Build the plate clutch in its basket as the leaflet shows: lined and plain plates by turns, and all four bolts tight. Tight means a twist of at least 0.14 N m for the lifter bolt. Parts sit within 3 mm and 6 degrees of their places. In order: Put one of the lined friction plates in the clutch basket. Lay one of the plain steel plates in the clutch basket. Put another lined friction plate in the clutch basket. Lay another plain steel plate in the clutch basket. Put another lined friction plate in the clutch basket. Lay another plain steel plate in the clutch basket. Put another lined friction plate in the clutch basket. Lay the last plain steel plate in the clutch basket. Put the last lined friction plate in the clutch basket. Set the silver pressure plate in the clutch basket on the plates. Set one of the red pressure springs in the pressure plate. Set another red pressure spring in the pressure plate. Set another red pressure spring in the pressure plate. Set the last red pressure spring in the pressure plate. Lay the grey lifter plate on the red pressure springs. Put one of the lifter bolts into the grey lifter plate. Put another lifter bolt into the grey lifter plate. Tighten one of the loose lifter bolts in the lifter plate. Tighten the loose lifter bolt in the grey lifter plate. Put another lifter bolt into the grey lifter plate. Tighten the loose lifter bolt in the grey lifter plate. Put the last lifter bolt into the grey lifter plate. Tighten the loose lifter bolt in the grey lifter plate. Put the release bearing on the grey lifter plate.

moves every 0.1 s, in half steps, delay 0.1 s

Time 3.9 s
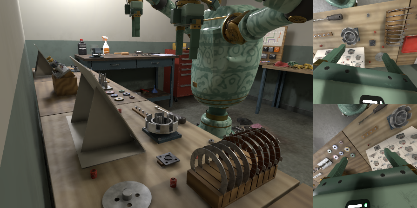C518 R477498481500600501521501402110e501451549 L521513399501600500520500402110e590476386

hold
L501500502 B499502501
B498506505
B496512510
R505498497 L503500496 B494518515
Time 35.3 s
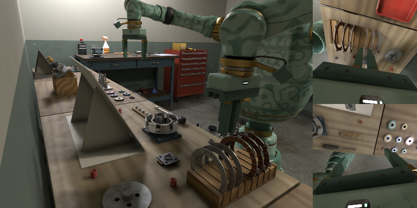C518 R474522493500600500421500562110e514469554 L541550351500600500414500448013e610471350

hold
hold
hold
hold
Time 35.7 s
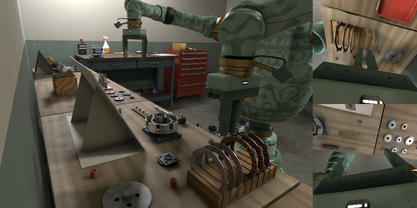C518 R474522493500600500421500562110e514469554 L541550351500600500414500448013e609471351

L500512500
L500526500501498498500
L500534500
L500532500
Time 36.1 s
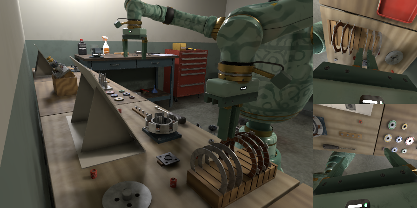C518 R475522493500600500421500562110e514469554 L541553351501600500415501448013e609472351

L500532500
L502530501
L502518501
hold
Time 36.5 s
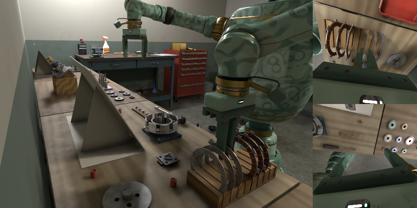C518 R475522493500600500421500562110e514469554 L540560351501600500415501448013e607476351

hold
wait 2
L500500500500500500487
hold
hold
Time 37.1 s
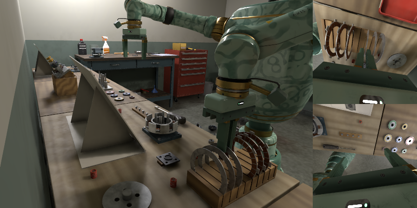C518 R474522493500600500421500562110e514469554 L541560351501600500415501448001e607477351

hold
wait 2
L486466522
L473432545
L464416561500502504500
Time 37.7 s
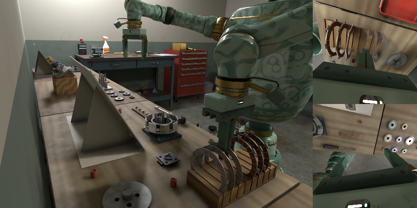C518 R475522493500600500421500562110e514469553 L540558353501600500415501448001e606476351

L464422565499504508500
L470440572494510524500
L473460580490518539500
L479476582489522547500
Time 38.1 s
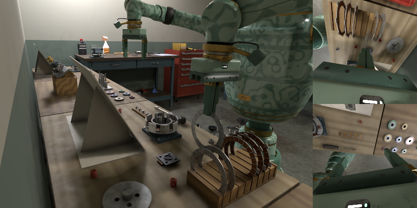C518 R474522493500600500421500562110e514469554 L533543366493600498413493451001e605467354

L483486582487524551500e531486489
L483494577489524552500
L483498577489524552500
L481506577489524552500
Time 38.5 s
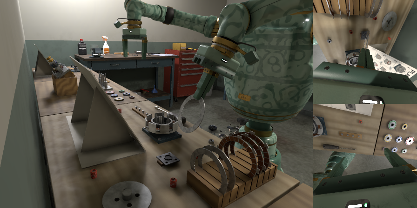C518 R474522493500600500421500562110e514469553 L529540383458590495415458467001e611464352

L479514576489526552500
L477526575489526552500
L476536574487524553500
L473548575488522554500
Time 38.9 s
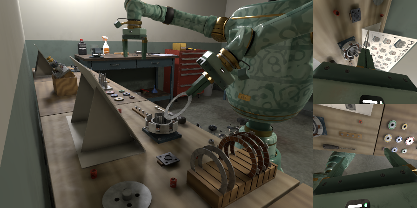C518 R475522493500600500421500562110e514469553 L525542399428569500432428485001e610476349

L473556575488522554500
L473562571487522551500
L474562567489522547500
L484544543492514529500
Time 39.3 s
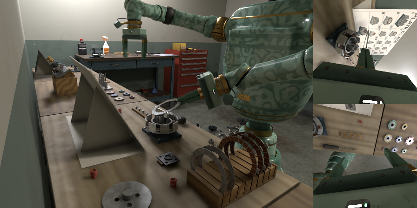C518 R474522493500600500421500562110e514469554 L519553415408538509462408499001e605504353

L498520516497506512500
Le497500501
L503502499
hold
